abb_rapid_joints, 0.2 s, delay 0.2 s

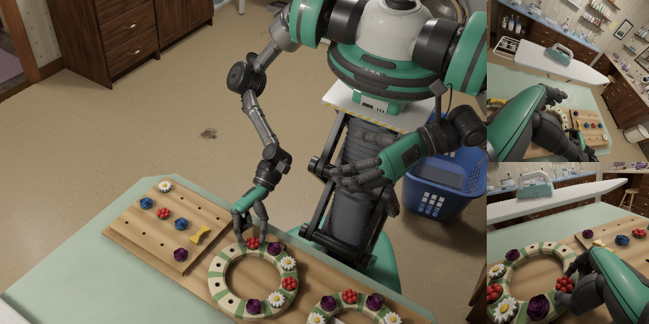R joints 15 36 -47 110 -14 -58 120, 498 -98 47, 47 51 -72, 75 -67 2, 17, tips 18 24 124, 15 67 125, 7 45 63, -11 43 56, -22 41 51. L joints 27 45 -10 132 71 -65 77, 430 76 375, -2 -90 -44, -99 -3 12, 96, tips 15 12 123, 21 -106 124, 4 -106 125, -13 -107 122, -28 -104 102. Torso joints 330. Camera 1141 282 1021, -61 -39 -69, -54 84 1
T_ROB_R: MoveAbsJ [15.2,36.0,-47.1,110.3,-13.7,-58.1,119.9], vmax, fine, tool0;
T_ROB_R: g_MoveTo 17.2;
T_ROB_R: Set_thumb [18.1,23.8,124.0];
T_ROB_R: Set_index [15.4,67.2,124.9];
T_ROB_R: Set_middle [6.7,44.9,63.0];
T_ROB_R: Set_ring [-10.5,43.1,55.9];
T_ROB_R: Set_little [-21.8,41.5,50.7];
T_ROB_L: MoveAbsJ [27.3,45.5,-10.1,131.5,71.2,-65.2,77.3], vmax, fine, tool0;
T_ROB_L: g_MoveTo 96.0;
T_ROB_L: Set_thumb [15.0,12.0,123.1];
T_ROB_L: Set_index [21.1,-105.6,124.2];
T_ROB_L: Set_middle [4.0,-106.2,125.3];
T_ROB_L: Set_ring [-12.6,-106.9,121.5];
T_ROB_L: Set_little [-28.1,-104.4,102.2];
Set_torso [330.5];

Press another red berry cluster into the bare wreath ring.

T_ROB_R: MoveAbsJ [15.3,35.8,-47.1,110.5,-13.0,-59.1,119.3], vmax, fine, tool0;
T_ROB_R: g_MoveTo 21.4;
T_ROB_R: Set_thumb [17.3,20.4,124.2];
T_ROB_R: Set_index [14.5,70.4,125.1];
T_ROB_R: Set_middle [6.8,44.9,63.0];
T_ROB_R: Set_ring [-10.8,43.3,55.7];
T_ROB_R: Set_little [-21.4,41.5,50.7];
T_ROB_L: MoveAbsJ [27.4,45.5,-10.1,131.5,71.2,-65.3,77.3], vmax, fine, tool0;
